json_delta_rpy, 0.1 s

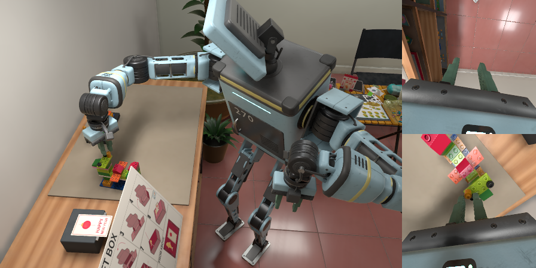R 584 -305 164, 0 -1 -100, 100 9 0, 18. L 340 301 203, 0 0 -100, -56 83 0, 40. Base. Camera 885 479 963, -52 -52 -68, -71 70 1

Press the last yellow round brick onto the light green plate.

{"right": {"position": {"x": -1.7, "y": -8.0, "z": 8.4}, "rotation": {"roll": 0.0, "pitch": 0.0, "yaw": 0.5}, "grip": 0.12}}
